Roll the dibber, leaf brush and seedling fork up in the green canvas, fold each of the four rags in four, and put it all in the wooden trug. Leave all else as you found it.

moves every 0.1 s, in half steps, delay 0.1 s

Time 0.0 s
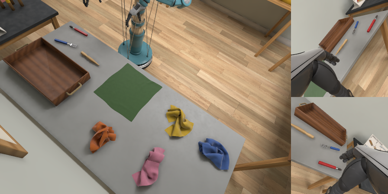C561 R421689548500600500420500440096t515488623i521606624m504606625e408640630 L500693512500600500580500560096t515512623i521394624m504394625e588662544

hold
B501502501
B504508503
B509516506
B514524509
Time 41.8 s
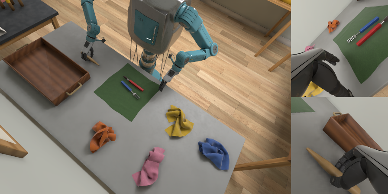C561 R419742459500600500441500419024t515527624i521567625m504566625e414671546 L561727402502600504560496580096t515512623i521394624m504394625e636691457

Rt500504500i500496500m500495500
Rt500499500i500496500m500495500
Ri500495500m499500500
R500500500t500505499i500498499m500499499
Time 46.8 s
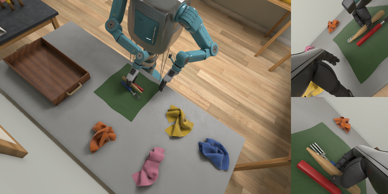C561 R503737403500600500437500422017t516530624i522562625m504562625e468681476 L561727402502600504560496580096t515512623i521394624m504394625e636691457

R499510498
R500506500500500500500
hold
hold
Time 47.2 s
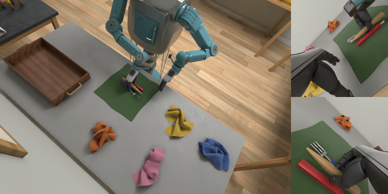C561 R503739403501600500437500423017t516530624i522562625m504562625e468682476 L561727402502600504560496580096t515512623i521394624m504394625e636691457

Rt502509498i499494498m500496499
Rt501503499i500498499m500499499
Rt500499500i500501500m500501500
Rt499499500i500501500m500502500
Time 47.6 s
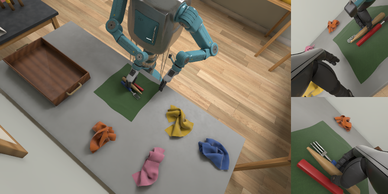C561 R503739403500600500437500422018t516530624i521563625m504562625e468682476 L561727402502600504560496580096t515512623i521394624m504394625e636691457

Rt499498500i500502500m500502500
Rt500498500i500503500m500503500
Rt500495500i500505500m500505500
Rt500496500
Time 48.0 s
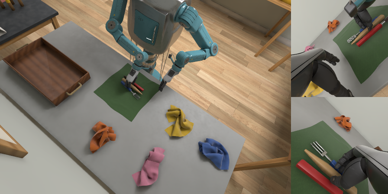C561 R503739403500600500437500422022t515528624i521565625m504565625e468682476 L561727402502600504560496580096t515512623i521394624m504394625e636691457

hold
hold
hold
hold
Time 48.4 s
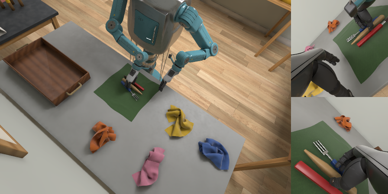C561 R503739403500600500437500422030t515524624i521569625m504569625e468682476 L561727402502600504560496580096t515512623i521394624m504394625e636691457

R500486500t500497500i500503500m500503500
R498470501
R496462505t500498500
R494466509
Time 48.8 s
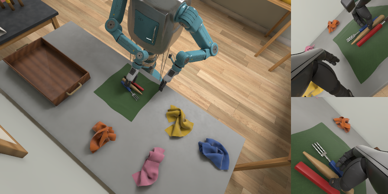C561 R503735403500600500437500422035t515522624i521571625m504572625e467681476 L561727402502600504560496580096t515512623i521394624m504394625e636691457

R491476514
R485484524500498500500e469496509
R478490537e457500516
R472490552500498500500
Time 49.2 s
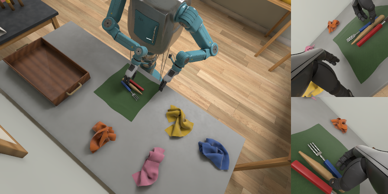C561 R500730407500600500437500422035t515522624i521572625m504572625e462680476 L561726402502600504560496580096t515512623i521394624m504394625e636691457

R464492565502498499500
R457492576503496500500
R452496585e427508553
R448498590500498500500e426504562
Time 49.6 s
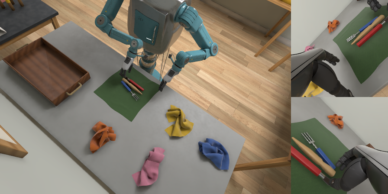C561 R492729421500600500439500421035t515522624i521572625m504572625e450682484 L561727402502600504560496580096t515512623i521394624m504394625e636691457

R448498593500498500500e428502568
R449498592e435502570
R453500586503498500500e442500569
R459502574e452496562
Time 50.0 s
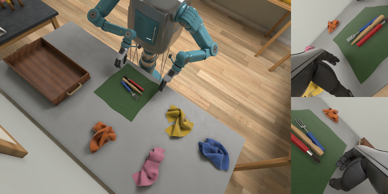C561 R481728440500600499440499420035t515522624i521572625m504572625e435683497 L561727402502600504560496580096t515512623i521394624m504394625e636691457

R474502545
R491500517
hold
hold
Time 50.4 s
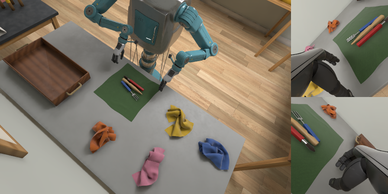C561 R477728448500600500441500419035t515522624i521572625m504572625e428682506 L561727402502600504560496580096t515512623i521394624m504394625e636691457

hold
B500504500
B500515501
B499531501
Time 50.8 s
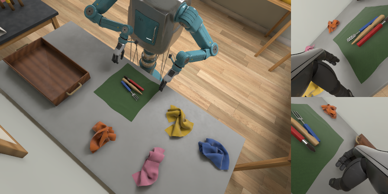C561 R478728448500600500441500419035t515522624i521572625m504572625e429682505 L562726401502600503560496580096t515512623i521394624m504394625e636691457

B498544502
R505500496 B498552502
B499554502
B499549502
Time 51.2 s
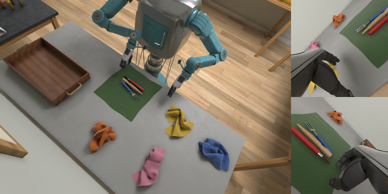C561 R495728436500600500441500419035t515522624i521572625m504572625e443682495 L579726390502600504560496580096t515512623i521394624m504394625e651691447

B499539502
B499525501
hold
hold
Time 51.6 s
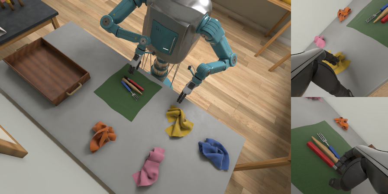C561 R508728426500600500441500419035t515522624i521572625m504572625e458682484 L593727381502600504559496580096t515512623i521394624m504394625e666691438

B500500500
R498500504 L494502502t500494501i500506501m500506500
R501500504 Lt500489501i500511501m500512500
Lt500489501i500512501m500512500
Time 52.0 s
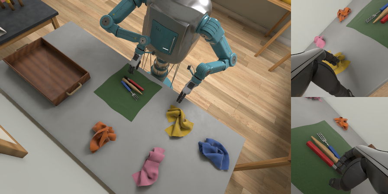C561 R507728427500600500441500419035t515522624i521572625m504572625e458682484 L592727382502600504559496580096t515509624i521398625m504397625e666691437

R496500505 Lt500488500i500512500m500512500
L500500500t500488500i500511500m500512500
Lt500488500i500511500m500512500
Lt500487500i500511500m500512500
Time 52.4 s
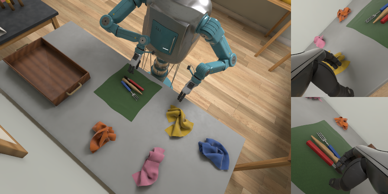C561 R507728428500600500441500419035t515522624i521572625m504572625e457682485 L591727382502600504559496580066t515494624i521413626m504413625e665691437

Lt500489500i500512500m500512500
Lt500490500i500510500m500510500
Lt500498500i500506500m500505500
Lt500498500i500503500m500503500
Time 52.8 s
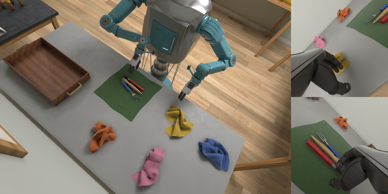C561 R507728428500600500441500419035t515522624i521572625m504572625e458682485 L591727382502600504559496580040t515481624i521427626m504426625e665691437

Lt500501500m500501500
L497500500t500494499i500505499m500503499
R499502506498500501500 L482500496498502501500t500497500i500500499m500501500
R496504511 L462500493498504501500t500493499i500504499m500503499
R492506516 L448502494497506502500t500500501i500497500m500499500
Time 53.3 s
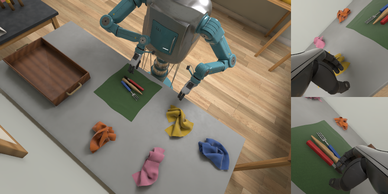C561 R507728429500600499442499419035t515522624i521572625m504572625e457682485 L589727381502600503560497580033t515478624i521430625m504429625e665692436

R492508519498500501500 L440504497497508502500t500501500
R493508520 L439506506497508502500i500497501
R493508520498500501500 L439506516497508502500
R490512520498502501500 L437510530497504502500
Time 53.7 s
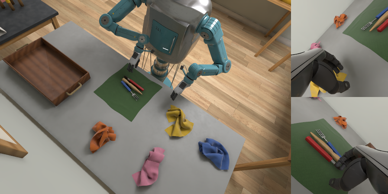C561 R505730432499600498442498419035t515522624i521572625m504572625e456683489 L577728381501600501564499577035t515478624i521428625m504428625e657698429

R491514522 L438512541497500502500
R491516522498500501500 L436516548498498504500
R492516519 L434520549498498504500
R492518516498500501500 L434522549497496502500
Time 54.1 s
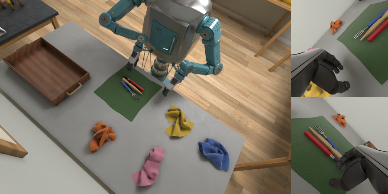C561 R503733437498600497441497419035t515522624i521572625m504572625e455684493 L563731390499600499564502576035t515478624i521428626m504428625e646705430

R492518516 L438522547497496502500
R492520513e495498514 L443524548498496501500
R492520513 L449524548500496500500
R493520510 L455524546500496500500
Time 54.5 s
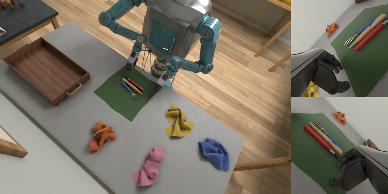C561 R501737440498600497441496419035t515522624i521572625m504572625e453684497 L551736399498600497562503578035t515478624i521428626m504428625e634712438

R494520509 L462522543501496502500
R495518506 L470522540501496502500
R496514505 L475518536500496500500
R498508504 L484512522
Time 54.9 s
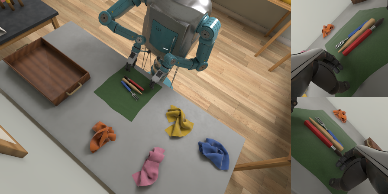C561 R500741441498600497441496419035t515522624i521572625m504572625e453685500 L543740408498600497559503580035t515478624i521428626m504428625e627715445

L494504509
hold
L500500500
R500500500
R500502500
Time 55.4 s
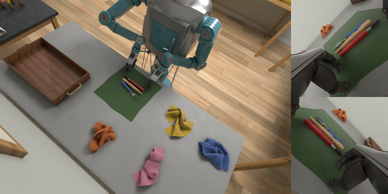C561 R500741442498600497441496419035t515522624i521572625m504572625e453685501 L542741410498600497559503581035t515478624i521428626m504428625e625715448

R500504500 L500504500
R500506500 L500506500
R500506500 L500506500
R500506500 L502504499
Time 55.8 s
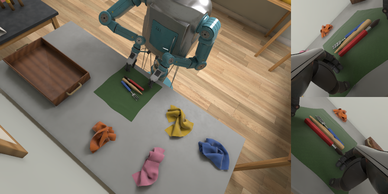C561 R500742442498600497441496419035t515522624i521572625m504572625e453685501 L541742410498600497559503581035t515478624i521428626m504428625e625715448

R500504500 L502506499
R500504500 L500506500
R500506500 L498506501
R500506500 L498504501
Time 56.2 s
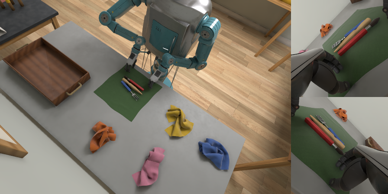C561 R500743442498600497441496419035t515522624i521572625m504572625e453685501 L542743410498600497559503581035t515478624i521428626m504428625e626715448

L500506500
Rt500502500i500499500m500499500 L499506498i500501500
R498504497t501510498i499494499m500497499 L498506497t501493499i500505499m500501500
R496504495t502518496i499488497m501494498 L496504495t501485497i500510498m500504499
R494504495t503527492i499483495m501491497 L498504494t503474493i499516495m500508498
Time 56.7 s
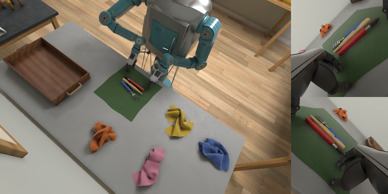C561 R500743442498600497441497419033t515523624i521570625m504571625e453685501 L541743410498600498559503581035t515479624i521429625m504428625e625715448

R495502496t502520494 L498502494t502478493i499514496m500508498
R496500495t499491504i501504503m500500502 L496500495t502480493i499514496m500509498
R496498495t498487506i501506504m499500503 L496500495t498515506i501491504m500497502
R496498495t498490505i501504503m499500502 L496502495i501490504m500500503
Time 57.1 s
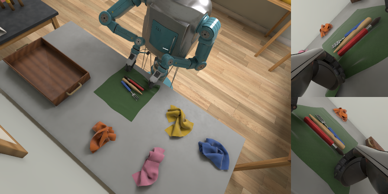C561 R499744441498600497441496419002t517544619i520557622m505563623e453685501 L541744409498600497559503581001t517456619i520443622m504437623e625715447

R498500497t499499502i500498501m500496501 L496502495m500501502
R496504495t500503501i500496500m500495500 L498506497
R496504495t500504500i500495500m500495500 L498506497i500498500m500505500
R496504495t500505500i500495500m500494500 Lm500505501
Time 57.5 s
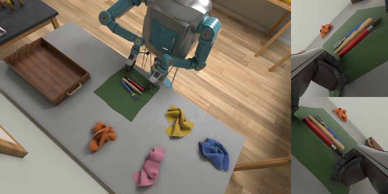C561 R499743440498600497441496419012t515535624i521560626m504562626e453685501 L540743408498600497559504581016t515467624i521434626m504438625e624715446

Rt500505500i500495500m500495500 L500506497m500504500
R496504498t500504500i500495500m500495500 Lm500505500
Rt500505500i500494500m500494500 L502506499m500506500
R497506500t500506500i500494500m500494500 Lm500505500
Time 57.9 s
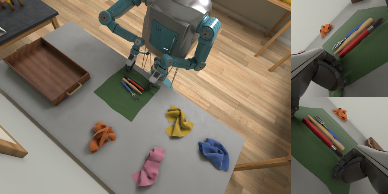C561 R498743439498600497441496419001t515539625i521554626m504555626e453685500 L540743407498600497559503581016t515469624i521433626m504443625e624715446

Rt500506500i500494499m500494500 L500504500m500506500
Rt500506499i500495498m500495499 Lm500506500
R498506501t501512496i499491497m500496498 Lm500506500
Rt503527489i497482492m501491495 Lt501488497i500509498m500503498
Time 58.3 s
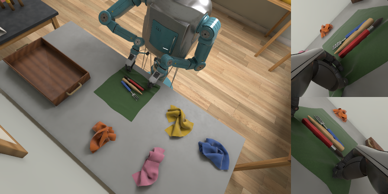C561 R498743439498600497441496419000t515541626i522551626m504549626e453685500 L540743407498600497559503581013t515470624i521433626m504450626e623715446

Rt505538482i496477488m501487493 Lt502475491i499517494m500506495
Lt504467486i499522492m501508494
Rt505535483 Lt503475489
L502502499t502479490
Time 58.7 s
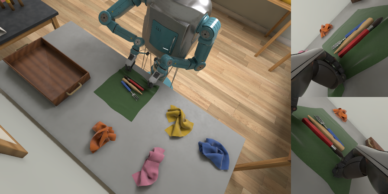C561 R498743439498600497441496419000t514545625i522548625m505547625e453685501 L540744407498600497559503581000t517458621i520444622m504453624e624715446

hold
L500502500t500479490i499513495m498509495
Rt505533484i496479489m500489494 Li499514495m498510495
R500500500t503517493i498494497m499500498 L500498500t500478489e503500490
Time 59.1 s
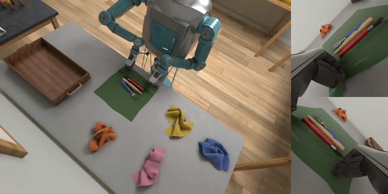C561 R498743439498600497441496419000t514545625i522548625m505547625e453685501 L540744407498600497559503581000t519457621i521443623m507453624e624715446

R500496500t501488500i500513501m499518501 L500494500i500515494m500509496e504500485
R500490500503500500500t501470500i501527501m499530501 L502490499t501477489i500515494e500500487
R500488500t502472501i500526500m499525501 L500486500
R503490500502500499500t500475499i499521499m500516499 L499486498i500516494
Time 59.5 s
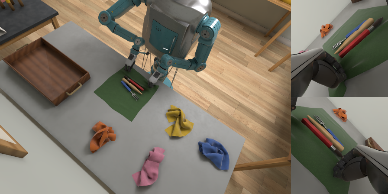C561 R498742439498600497441497419007t515538625i522559626m504561626e453684500 L540743407498600497559503581000t518457622i520444623m505457623e624715444

R504492499502500499500t500488499m501509499 L499486498t501476488i500516493
R504494499 L499484498e499500488
R506496501502500499500 L500484500t500475488i498516493e498500481
R508496501m500501500 L499484498
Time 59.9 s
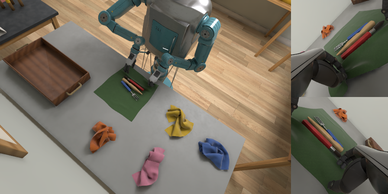C561 R499740439498600499441498419051t515514624i521580625m504579625e453684499 L540739407498600497559503581000t520457622i522444624m505459623e623715443

R511498502502500499500 L499486498
R512498503 L499486498t500475487i498517492
R512500503 L500488500
R512500503502500499500 L499490498
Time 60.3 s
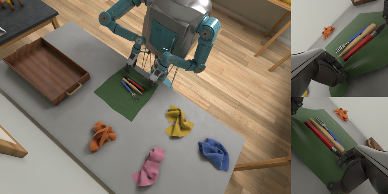C561 R501740439499600500441499419052t515513624i521580625m504580625e454685498 L540736407498600497559503581000t519457623i521443624m505459623e622716441

R512500503 L499492498i500518492
hold
L500498500
hold
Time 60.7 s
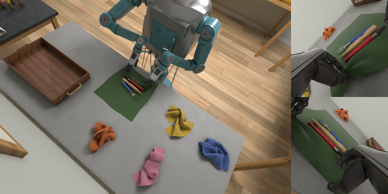C561 R503740440500600500441500419053t515513624i521580625m504580625e455686497 L539735407498600497559503581000t521457623i524444624m505462621e621716440

hold
Lt502482490i495514494
hold
hold
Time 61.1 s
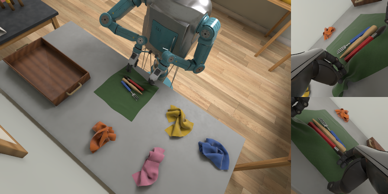C561 R503740440500600500441500419053t515513624i521580625m504580625e455686497 L539735407498600497559503581000t516446618i524450622m505462620e621716440

Li496511494
Lm500497500
Li497512494
Rt500499500i500501500m500501500 Lt504489494i498510495m500495501
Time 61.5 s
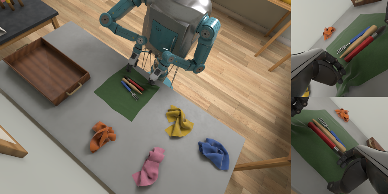C561 R503740440500600500441500419053t515513624i521580625m504580625e455686497 L539735407498600497559503581000t514446618i522449623m505463619e621716440

R497500500 Lt502506502i499499500m499485505
R494500499 Lt500531506i499479503m498466507
R494502499498500501500 L502502499t500539506i501472503m498461507
R493502500 L500502497502500499500i501474503m498464508
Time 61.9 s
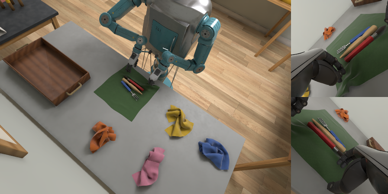C561 R502740440500600500441500419054t515512624i521581625m504581625e454686497 L539735407498600497559503581000t515446617i523444624m505458617e621716440

R493502500 L500502497t498525501i500485501m500480501
R492500499 L500502497i499494500
R493502498497500500500 L502504499t500506500
R493502498 L502504499502500499500i499500499
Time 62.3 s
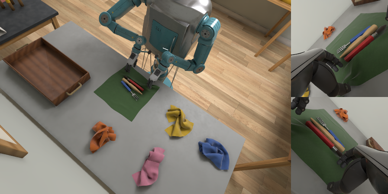C561 R501740440499600500441499419054t515512624i521581625m504581625e454685499 L540735406499600498559502581052t514486623i523418627m503420625e621716440

R494504499 L500506500t501500501i499501499
R494502499 L499506498i499501499
R494504499 L502506499
R493504498 L502508499
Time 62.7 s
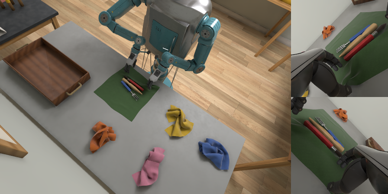C561 R500741439499600499441498419054t515512624i521581625m504581625e453685500 L540736406499600499559502581055t515488624i522419626m504418625e621716440

R493504498 L502508499
R494502499 L499508498
R497502500 L500508500
R497502500 L500508500
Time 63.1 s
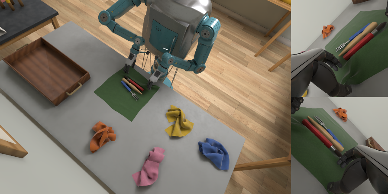C561 R498741439499600499441498419054t515512624i521581625m504581625e453684500 L540738406499600499559502581054t515488624i521419625m504418625e622716440

R497504500 L502508499
hold
hold
L500502500
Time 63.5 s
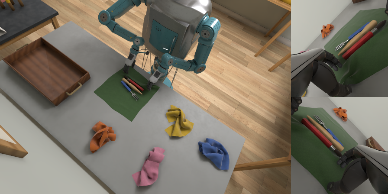C561 R498742439499600498441498419054t515512624i521581625m504581625e452684501 L540739406499600499559502581054t515488624i521419625m504418625e623716440

hold
hold
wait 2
R499504498 L500504500
R499508498 L500508500
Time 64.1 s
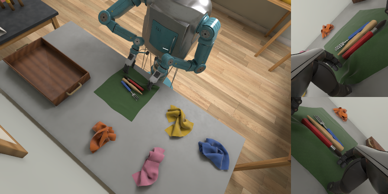C561 R498742439499600498441498419054t515512624i521581625m504581625e452684501 L540739406499600499559502581054t515488624i521419625m504418625e623716440

R500510500 L500510500
R500508500 L500508500
R500508500 L500508500
R500510500 L500508500
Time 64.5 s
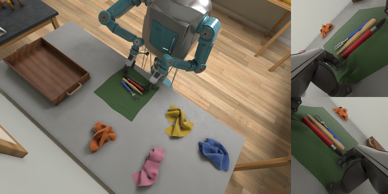C561 R498743439499600498441498419054t515512624i521581625m504581625e453685501 L540741406499600499559502581054t515488624i521419625m504418625e623715441

L500508500
R501508502 L500508500
R500506503 L499510498
Rt502501500 L499510498
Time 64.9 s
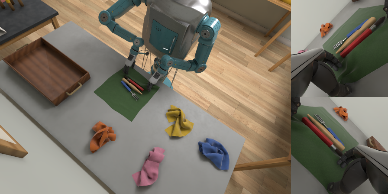C561 R498743439500600499441499419054t514512624i521581625m504581625e453685501 L540743406499600499559502581054t515488624i521419625m504418625e624715441

Rt502501501 L500508500
Rt501501500i500499500 L500510500t500497500i500503500m501503500
R500508500t501505500i500497500m500498500 L500508500t501496500m501501500
Rt501509500i500494500m500497500 Lt501492500i500505500m500502500
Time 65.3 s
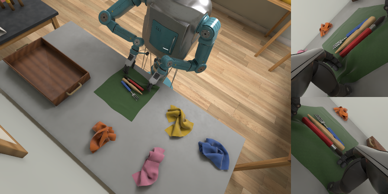C561 R498743439500600499441499419053t515513624i521581625m504581625e453685501 L540743406499600499559501581053t514488624i521420625m504419625e624715441

Rt501512499i500493499m500496499 Lt501488499i500507499m500503500
Rt501512499i500494499m500496499 Lt501488499
R497506500i500496500m500497500 Lt501488499i500505500m500503500
Rt501508499i500496500m500496500 Lt501492499m500503500
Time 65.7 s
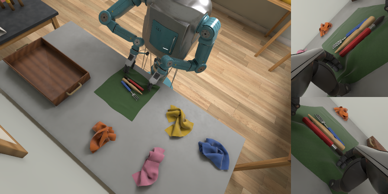C561 R498743439500600499441499419040t515520624i521573624m504577624e453685501 L540743406499600499559501581043t515482624i521427624m504422625e624715441

R499506498 Lt501491499i500503500m500504500
R499508498t501506500i500496500m500496500 L499506498t501494500
Rt501505500i500496500m500496500 Lt501492499i500504499m500504499
Li500504500m500504500
